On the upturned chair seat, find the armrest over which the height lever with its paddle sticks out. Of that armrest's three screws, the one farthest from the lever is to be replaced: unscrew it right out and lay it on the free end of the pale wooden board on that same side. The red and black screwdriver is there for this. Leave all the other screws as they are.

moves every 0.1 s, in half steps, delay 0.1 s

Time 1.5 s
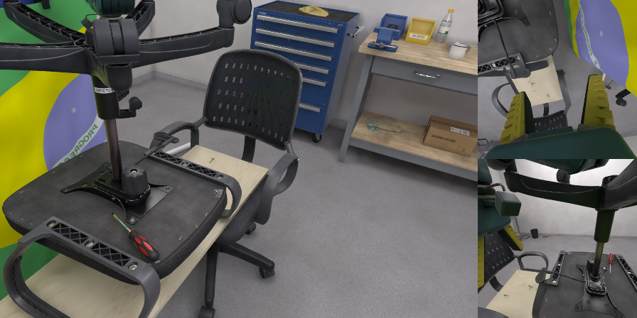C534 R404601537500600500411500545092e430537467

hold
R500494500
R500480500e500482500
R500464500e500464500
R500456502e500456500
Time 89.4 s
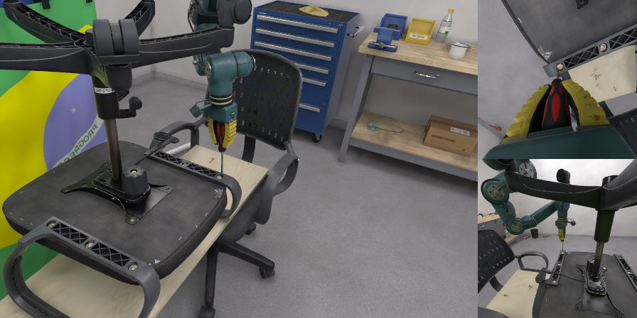C534 R497635472508600500435505576015e480597543

R500500498500616500500
R500502500500614500500
R500500500500614500500
R500498500500616500500
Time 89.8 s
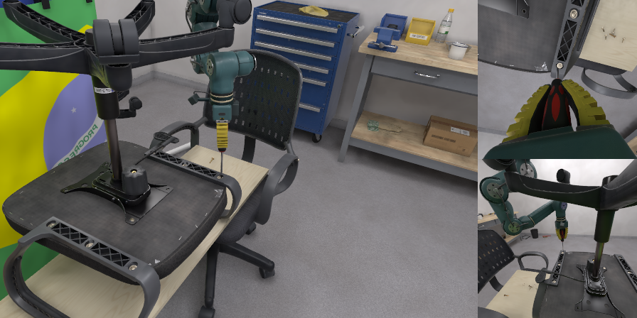C534 R497635472505600495506505600015e478597545

R500500500500618500500
R500500500500616498500
R500500500500616498500
R500500500500616500500
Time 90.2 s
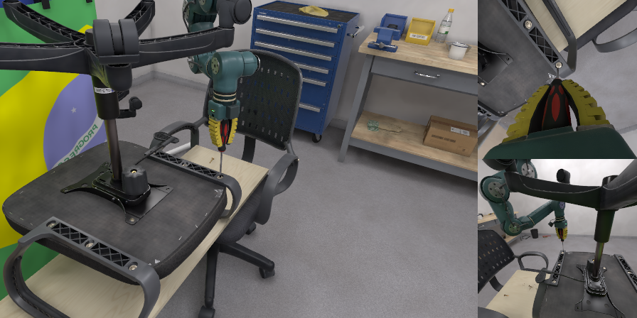C534 R497635472499600492587505548015e475597545

R500500500502616500500
R500500500500616500500
R500500500500616500500
R500500502500616500500
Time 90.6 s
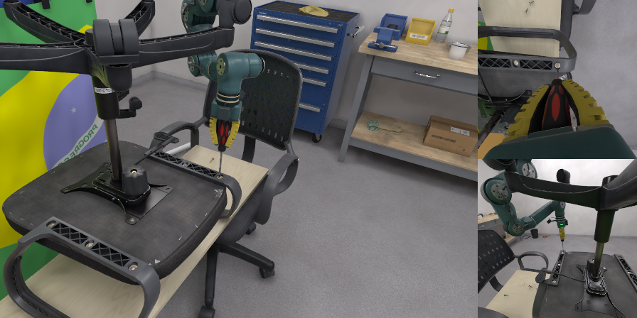C534 R497635472493600497593505463015e476598541

R500498500500616500500
R500500500500616500500e512494488
R500500498500616500500
R500500500500616500500
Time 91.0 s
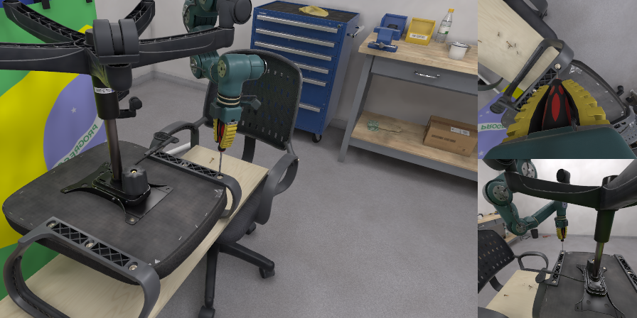C534 R497635472493600503529505405015e479598539

R500500500500608500500
R500498500500568500500
Re497488504
R500500500498504500500
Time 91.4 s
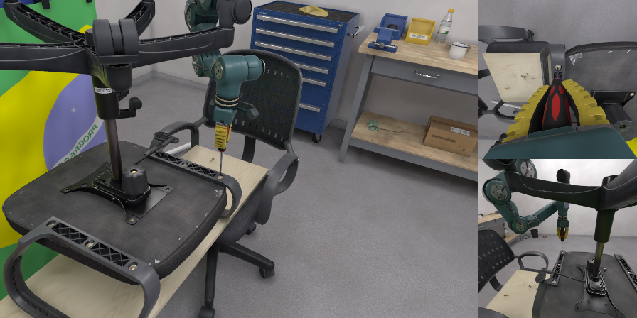C534 R497635472496600506478505403015e480596538

hold
hold
R500506500500492500500
R500512500500478500500
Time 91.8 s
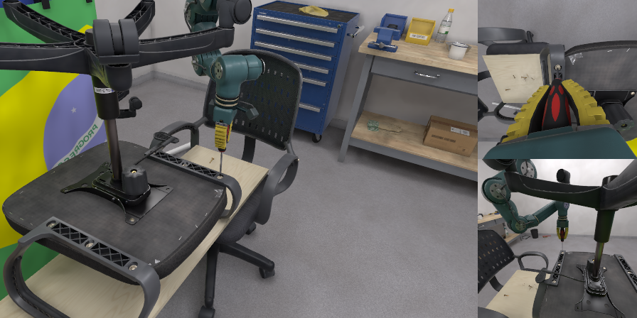C534 R497635472496600506478505403015e480596538

R500510500500440500500
R500508502500402500500e491508507
R498508502500386500500
R498508500498382502500
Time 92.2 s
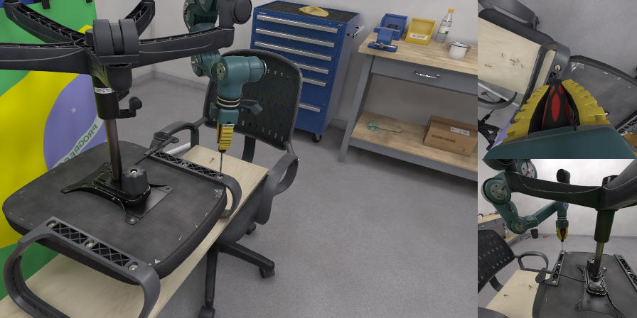C534 R497636472494600503531505405015e479596539

R496508499498382502500
R496508497498382502500
R496508497496382501500
R497508495496382501500
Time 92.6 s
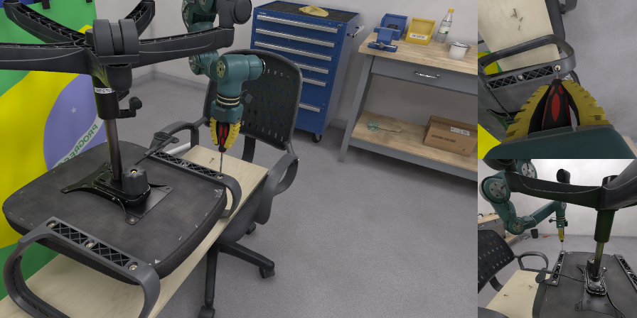C534 R497636473495600497597504475015e476596543

R497508495496382501500
R499508494494382501500
R499508494492382501500
R499508492494382499500
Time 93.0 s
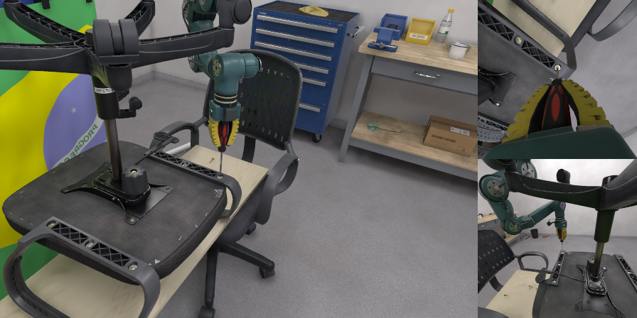C534 R497636473499600495586503550015e476595544

R501508492494382499500
R501508492492382497500
R503508492492382497500
R505508493492382497500
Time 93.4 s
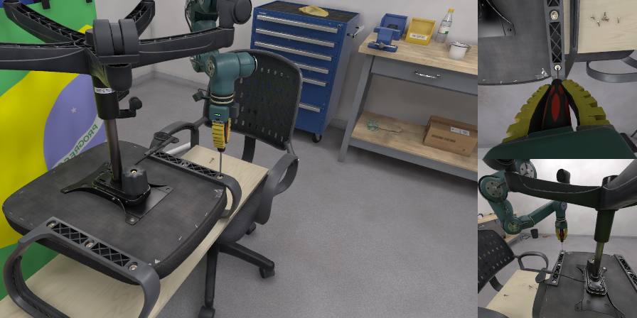C534 R496636473504600498515502599015e478595545

R505508493495382495500
R505508495495382495500
R507508495495380495500
R505508497497380493500
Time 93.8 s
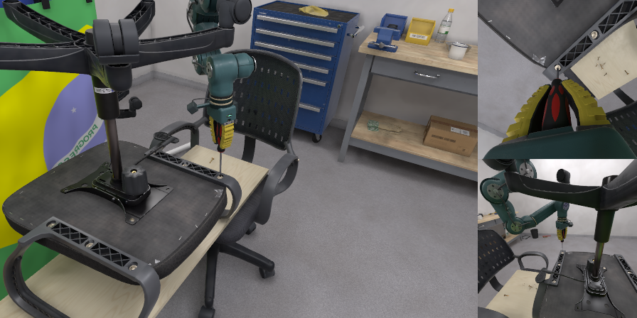C534 R496636472505600503425502566015e480597542

R505508497497382493500
R506506499497392493500
R506500499499440496500
R504494499499500496500
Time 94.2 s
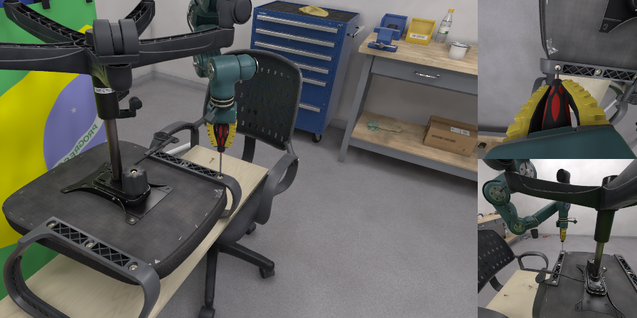C534 R497636472502600506400502502015e481598539

R504492501499556496500
R504494499499596496500
R502498498498614498500
R500500500500616500500
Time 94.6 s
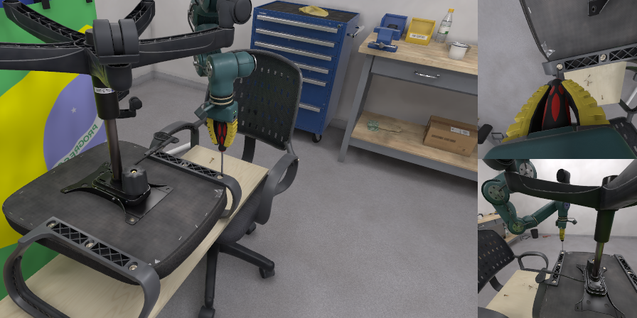C534 R497635472507600502420505560015e481597542

R500500500500616500500
R500500500500616500500
R500500500500616500500
R500500500500616500500
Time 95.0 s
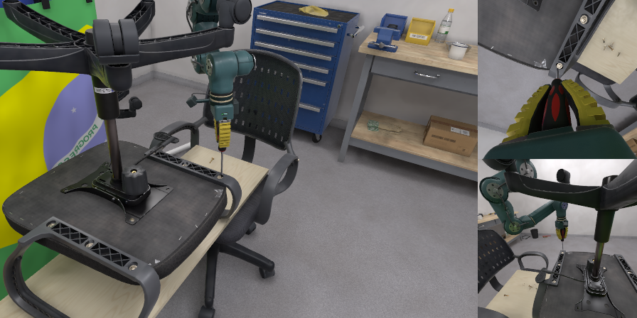C534 R497635472506600496496505600015e478596545

R500500500500616500500
R500500500500616500500
R500500500500616498500
R500500500500616500500
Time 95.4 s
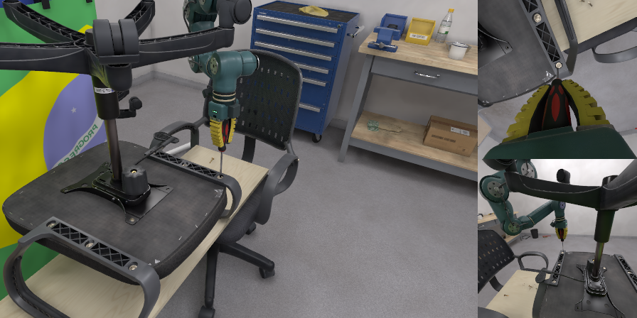C534 R497635472501600493567505574015e476596546

R500500500500616500500
R500500498500616500500
R500500500500616500500
R500498500500616500500
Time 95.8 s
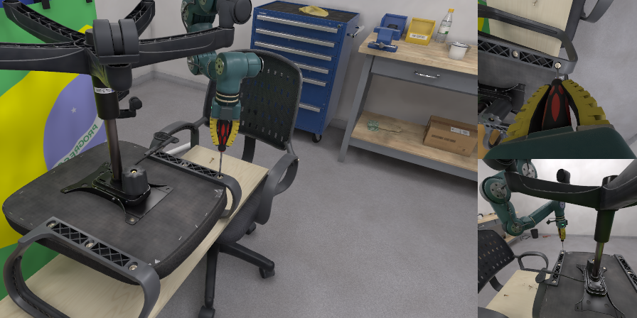C534 R497635472495600494600505495015e475597543

R498498500500616500500
R500500500500616500500
R500500500500616500500e512498490
R500498500500616500500
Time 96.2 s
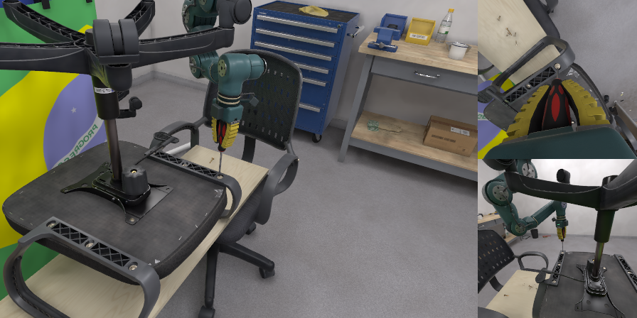C534 R497635472492600500559505419015e477598540

R500500500500616500500
R500500500500608500500
R500500500500566500500
R500500500498522500500
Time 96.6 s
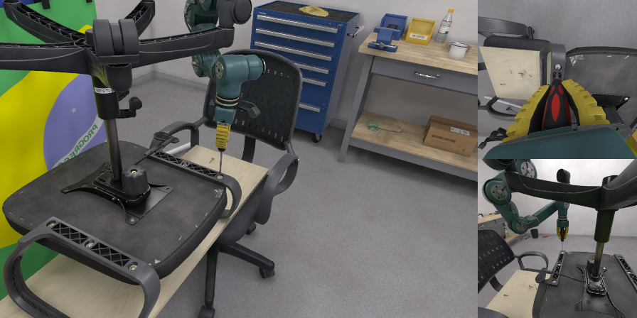C534 R497635472495600506479505402015e480596538

R500498500498504500500
hold
R500500500
R500508500500492500500
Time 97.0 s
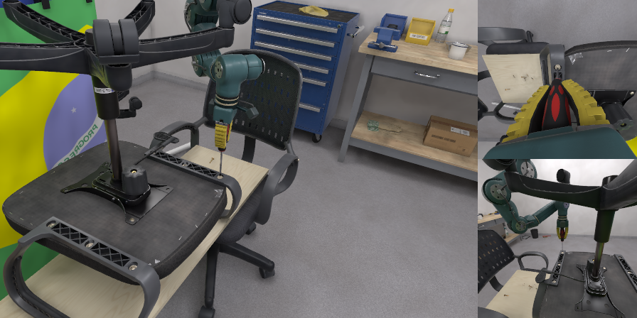C534 R497635472496600505478504403015e480596538

R500514500500478502500
R500510500500440500500
R498508502500404500500
R498508502500386502500
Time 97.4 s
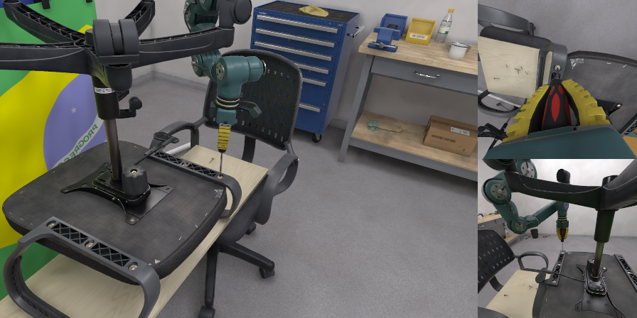C534 R497636472494600503520505402015e479596539

R498508500500382502500e486504512
R496508499498382502500
R496508499498382502500
R496508497496382501500
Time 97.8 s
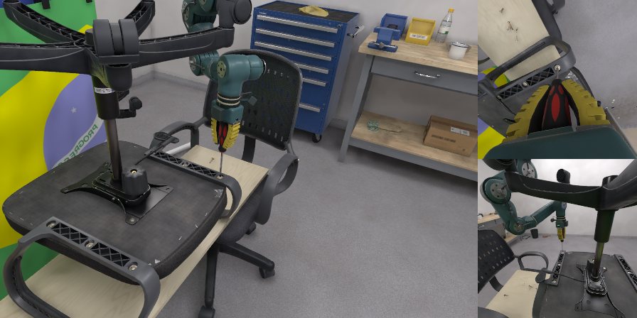C534 R497636473494600498589504454015e476596542

R497508495496382501500
R497508493496382501500
R499508494494382501500
R499508494492382501500
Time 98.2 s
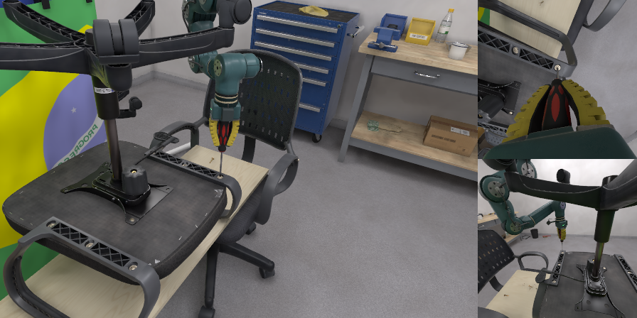C534 R497636473499600496591503540015e476595544

R499508494492382499500
R501508492494382499500
R503508492494382499500
R503508492492382497500
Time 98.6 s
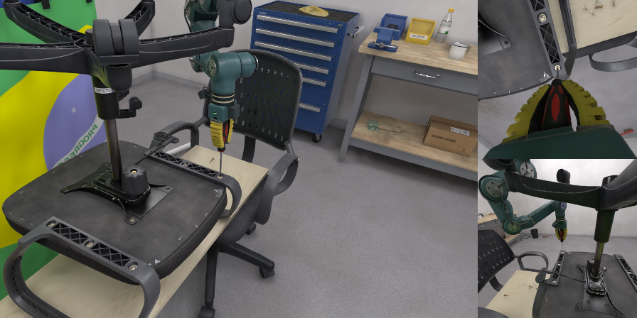C534 R497636473503600497537502593015e477595545

R503508492493382495500
R505508493495382495500
R505508493495380495500
R505508495495380493500
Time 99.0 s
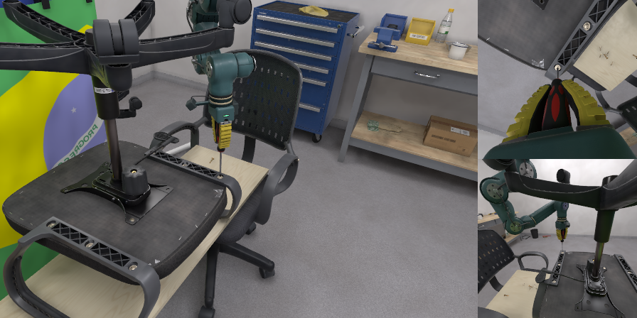C534 R496636472505600501451501587015e480596543

R507508497497382493500
R507508497497382495500
R506506499497392493500
R504500499499440494500
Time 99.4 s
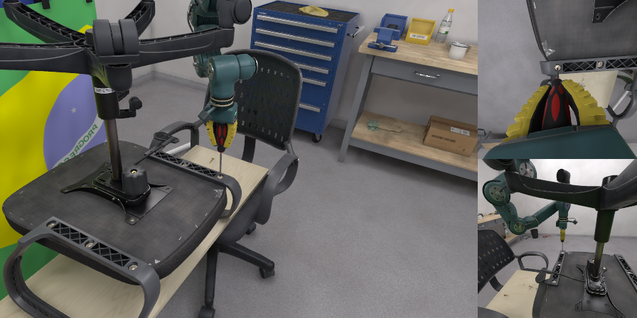C534 R496636472503600506402502517015e481598540

R506494501499500496500e499490506
R506492501499556496500
R504496499499596496500
R500498498500614498500e496504513
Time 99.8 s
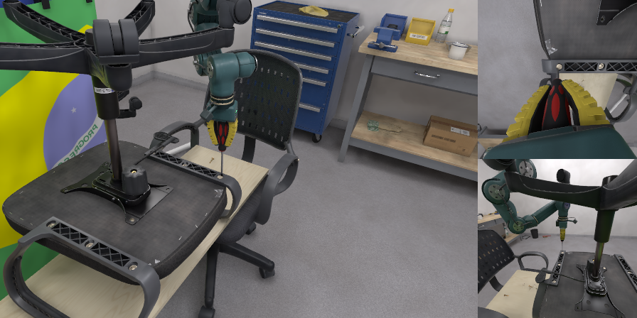C534 R497635472507600504409505541015e481596541

R500498500500616500500
R500500502500614500500
R500500500500614500500
R500500500500616500500
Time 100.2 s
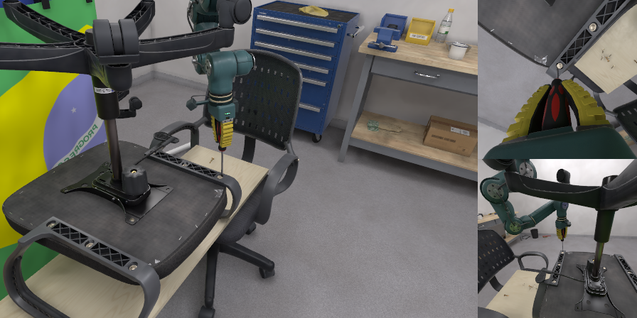C534 R497635472507600497474505596015e479596545

R500500498500616500500
R500500500500616500500
R500500500500616500500
R500500500500616500500
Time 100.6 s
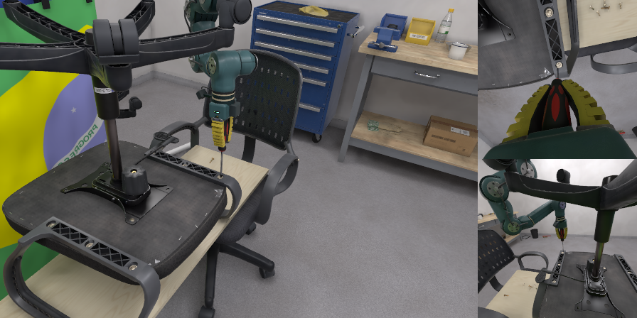C534 R497635472502600492558505581015e476596546

R500500500500616498500
R500500500500616498500
R498500500500618500500
R500500500500616500500
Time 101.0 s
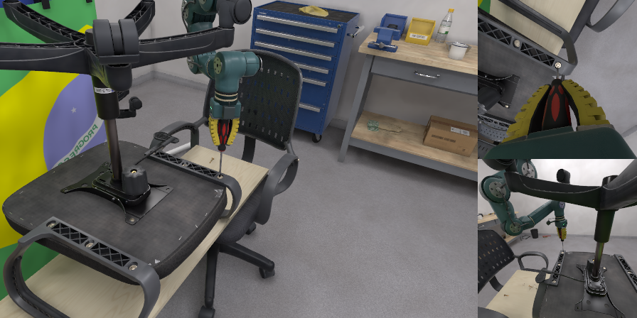C534 R497635472496600493600505506015e475597544

R500498500500616500500
R500500500500616500500
R500500498500616500500
R500500500500616500500e512496488
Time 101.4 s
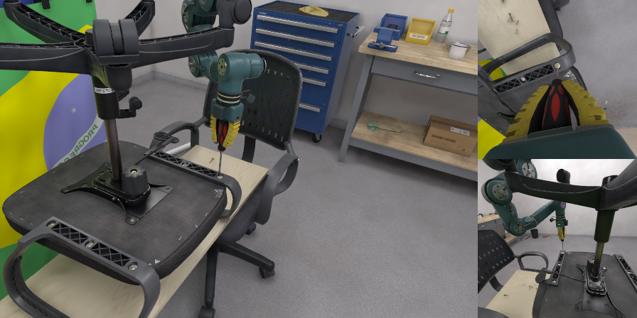C534 R497635472492600499568505426015e477598540

R500498500500616500500
R500500502500616500500
R500500500500608500500
R500500500500568500500
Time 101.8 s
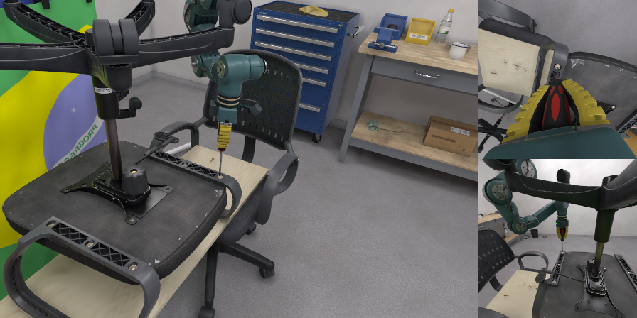C534 R497635472494600505497505400015e479597538

hold
R500498500498504500500
R500498500
hold
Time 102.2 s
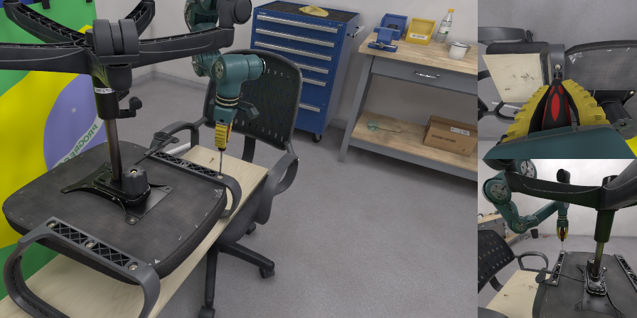C534 R497635472495600506477504403015e480596538

R500502500500498500500
R500508500500492500500
R500512500500478500500
R500512500500440500500
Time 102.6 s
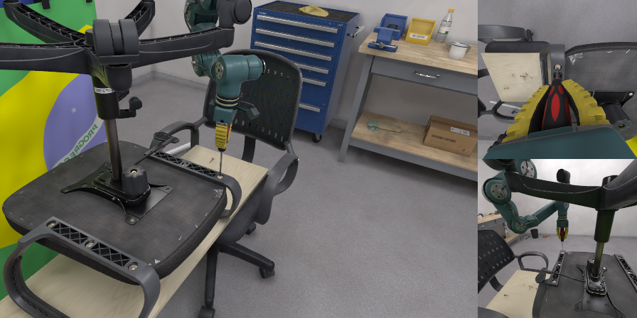C534 R497635472495600506485505401015e480596538

R500512500498402500500
R498508502500386500500
R496508499500382502500e488512512
R496508499498382502500
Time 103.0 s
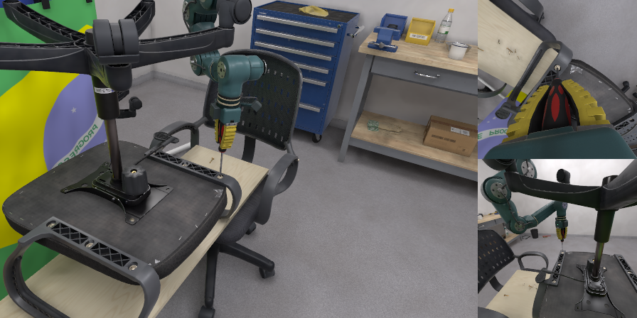C534 R497636472494600501551505414015e478596540

R496508499498382502500
R496508497496382501500
R497508495496382501500
R497508495496382501500
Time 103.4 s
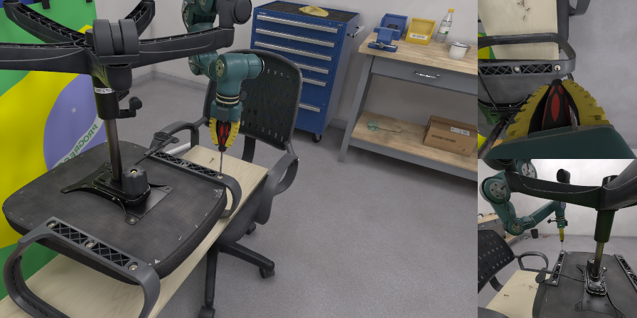C534 R497636473497600496600503497015e476596543

R499508494494382501500
R499508494494382501500
R499508492494382499500
R501508492492382499500
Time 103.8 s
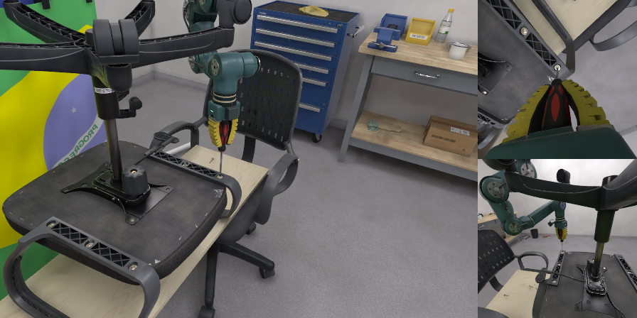C534 R497636473501600496573502568015e476596545

R503508492492382497500
R503508492492382497500
R503508492494382497500
R505508495495380495500
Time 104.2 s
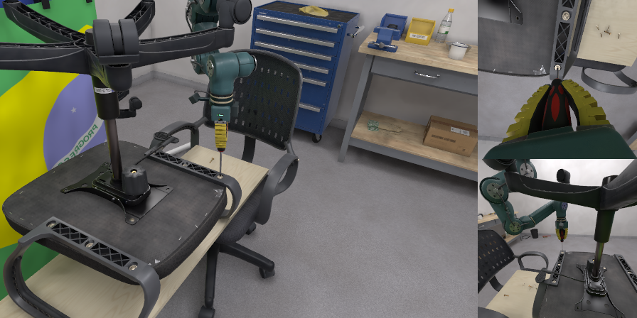C534 R496636473505600500482501598015e479597544

R505508495495380495500
R505508497495382493500
R505508497497382493500
R507508497497382495500
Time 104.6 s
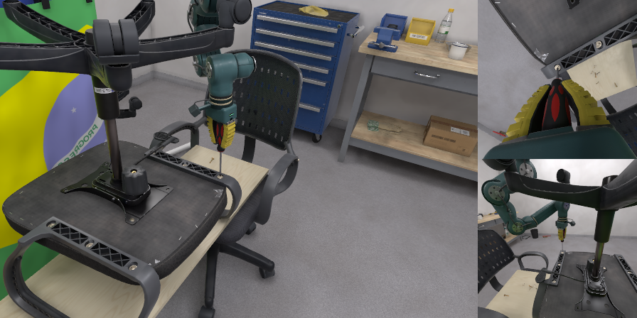C534 R496636472505600505412502548015e481598541

R506506499499390496500
R504500499499440494500e500490500
R504494501499500496500
R504492501499556496500
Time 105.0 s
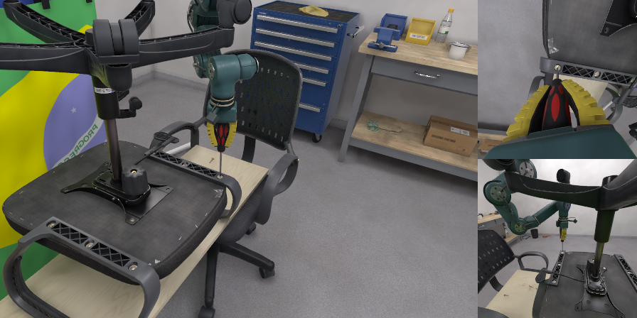C534 R497635472503600506400503506015e481597540

R504496499499596496500
R500498500500614500500
R500500500500616500500
R500500498500614500500
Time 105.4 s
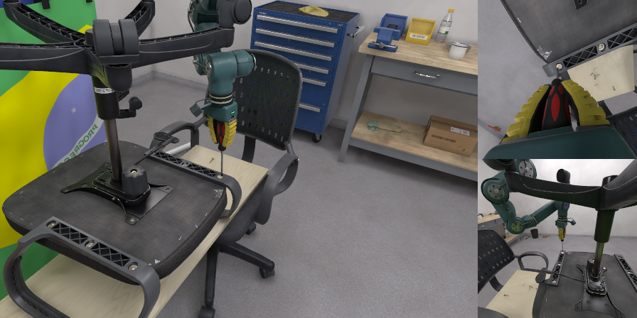C534 R497634472507600501435504576015e480596543

R500500500500616500500
R500500500500616500500
R500500502500616500500
R500500500500616500500
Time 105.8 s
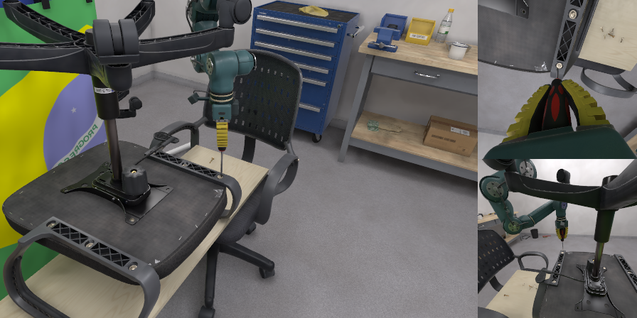C534 R497635472506600496507504600015e478595545

R500500498500616500500
R500500500500616500500
R500500500500616500500
R500500500500616498500
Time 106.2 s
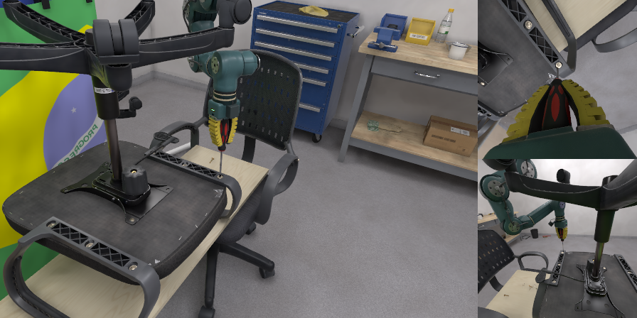C534 R497634472500600493582505558015e475595545

R500500500500616498500
R500500500500616500500
R500500500500616500500
R500500500500616500500
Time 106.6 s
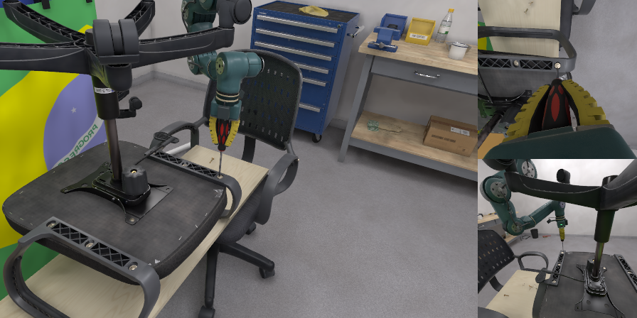C534 R497635472494600495596504473015e475596543

R500498500500616500500
R500498500500616500500
R500500500500616500500
R500500500500616500500
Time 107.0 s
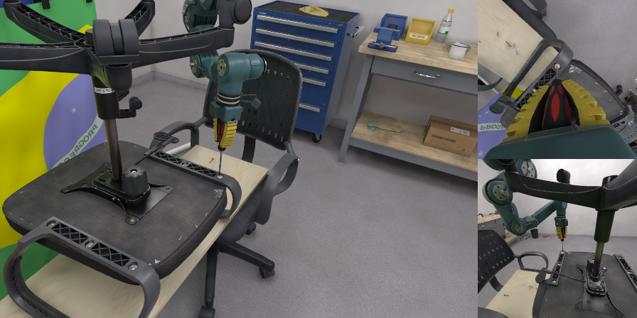C534 R497635472493600502529504405015e479598539

R500498500500608500500
R500498500500568500500
hold
R500500500500504500500
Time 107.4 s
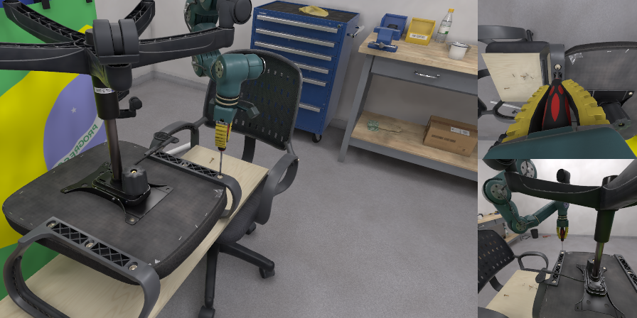C534 R497634472495600506478504403015e480596538

hold
R500500500
R500502500500498500500
R500508500500492500500
R500512500500478500500
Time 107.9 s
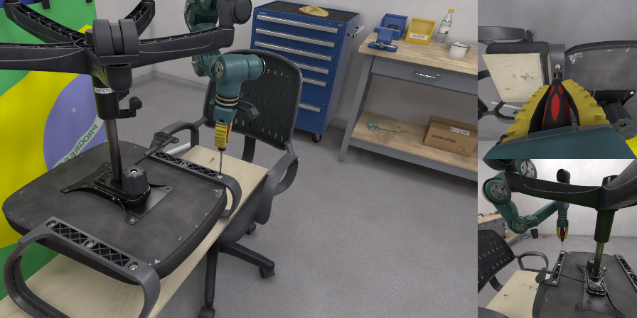C534 R497635472495600506480505402015e480596538

R500512500498440500500
R500512500498402500500
R498510502498386500500
R496508499500384502500
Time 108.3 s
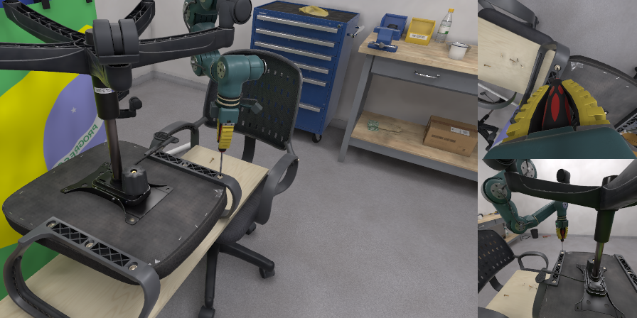C534 R497635472494600502542504409015e478596540

R496508499498382502500
R496508497498382502500
R496508497496382501500
R497508495496382501500
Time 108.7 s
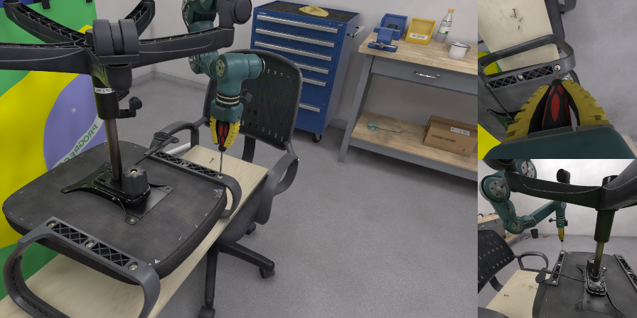C534 R497635473496600497597503475015e476595543

R497508495494382501500
R499508494494382501500
R499508494494382501500
R501508492494380501500
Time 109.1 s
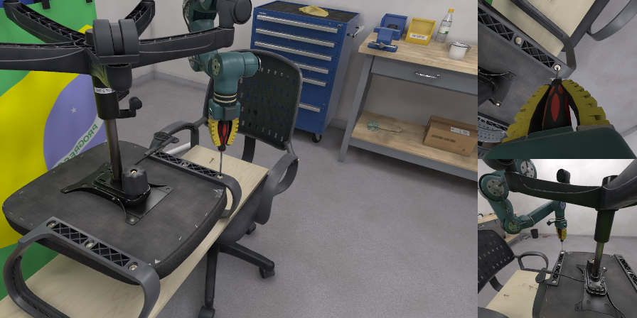C534 R497635473500600496587502550015e476594545

R501508492492380499500
R501508492492382497500
R503508492492382497500
R505508493494382497500
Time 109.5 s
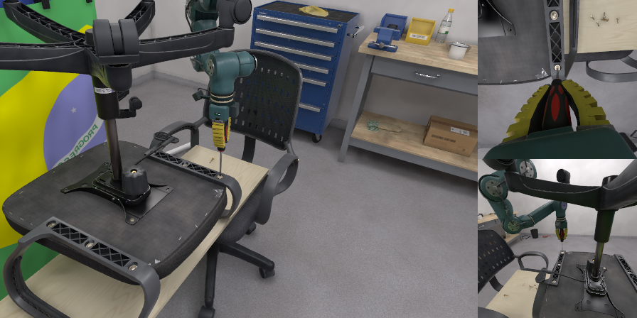C534 R496635473505600499504501600015e478595545

R505508495495382495500
R505508495495382493500
R505508497495380493500
R507508497497380495500
